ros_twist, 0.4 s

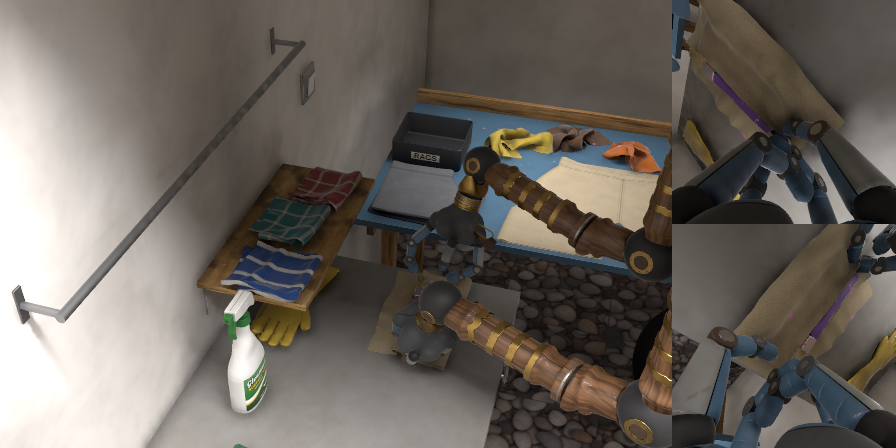R 543 -283 963, 21 31 -93, 98 -1 22, 64, tips 0 -24 165, -26 0 109, 0 60 179, 16 0 140. L 546 -71 932, 24 -43 -87, -96 0 -27, 0, tips 0 11 179, -27 0 110, 0 -8 177, 15 0 140. Base. Camera 279 1205 2206, 26 -76 -59, -95 -32 -1

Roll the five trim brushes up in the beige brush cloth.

right_twist: {linear: {x: 0.000, y: 0.000, z: 0.000}, angular: {x: 0.00, y: 0.00, z: 0.00}}
right_gripper: {position: 0.064}
right_thumb: {thumb_x: 0.000, thumb_y: 0.000, thumb_z: 0.000}
right_index: {index_x: 0.000, index_y: 0.000, index_z: 0.000}
right_middle: {middle_x: 0.000, middle_y: 0.000, middle_z: 0.000}
right_ring: {ring_x: 0.000, ring_y: 0.000, ring_z: 0.000}
left_twist: {linear: {x: 0.000, y: 0.000, z: 0.000}, angular: {x: 0.00, y: 0.00, z: 0.00}}
left_gripper: {position: 0.000}
left_thumb: {thumb_x: 0.000, thumb_y: -0.003, thumb_z: -0.003}
left_index: {index_x: 0.000, index_y: 0.000, index_z: 0.000}
left_middle: {middle_x: 0.003, middle_y: 0.012, middle_z: -0.011}
left_ring: {ring_x: 0.000, ring_y: 0.000, ring_z: 0.000}
cmd_vel: {linear: {x: 0.000, y: 0.000}, angular: {z: 0.000}}
